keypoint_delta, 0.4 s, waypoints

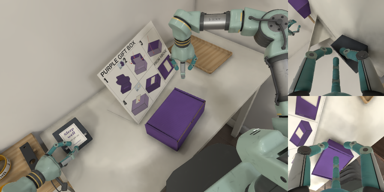R 92 627 656, 4 100 5, 79 0 -61, 47, tips 0 -32 147, 27 16 147, -27 16 147. L -387 717 359, 42 37 83, -29 92 -26, 23, tips 0 20 147, 17 -10 147, -17 -10 146. Base. Camera 798, -10 76 64, 99 13 0

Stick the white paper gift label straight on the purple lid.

R500500500496500502503500497t500500500i500500500m500500500 L500499500502495502500504499t500496500i496502500m503502500 B500500500
